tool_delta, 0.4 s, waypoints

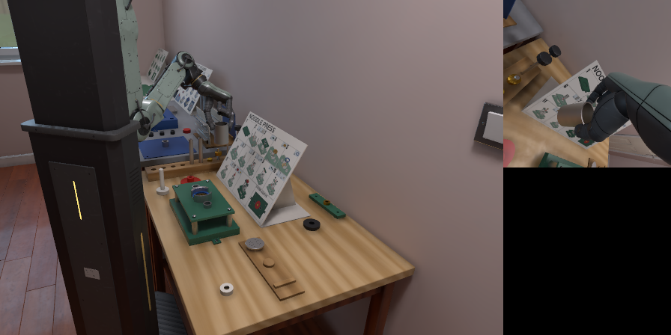R -103 399 1298, 14 91 -39, 94 0 33, 32, tips 20 20 149, 20 88 150, 8 54 76, -13 51 67. Base. Camera 1397, 1 40 91, 100 -3 0

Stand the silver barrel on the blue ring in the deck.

R505499517501499501485t501516498i502485497m500500500r500500500
